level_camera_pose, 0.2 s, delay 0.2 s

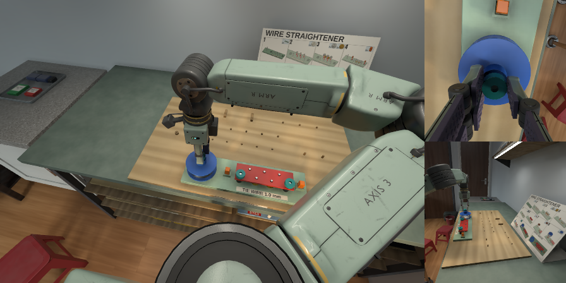R -33 445 317, 0 100 0, -10 0 -99, 25. Base. Camera 1316, 0 77 63, 100 0 0
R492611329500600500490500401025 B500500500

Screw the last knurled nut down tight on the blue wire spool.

R491611330500600500415500448014
